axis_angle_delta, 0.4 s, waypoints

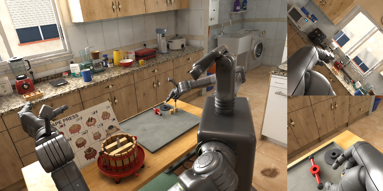R 384 -591 986, 64 5 -77, 6 -100 -2, 16, tips 15 25 124, 15 69 126, 7 44 74, -10 40 66, -22 39 59. L 542 260 1354, 36 -93 2, -92 -36 -16, 96, tips 15 12 123, 21 -106 124, 4 -106 125, -13 -107 122, -28 -104 102. Base. Camera 13 671 1622, 37 -83 -41, -93 -36 -10

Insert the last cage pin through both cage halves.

right position: -3.4 -11.8 -2.4; rotation: -0.04 -0.16 -0.99 10.9; thumb: 0.0 0.0 0.0; index: 0.0 -0.1 0.0; middle: 0.0 0.0 0.0; ring: 0.0 0.0 0.0; little: 0.0 0.0 0.0
left position: 0.0 0.0 0.0
base: 0.0 0.0 0.0
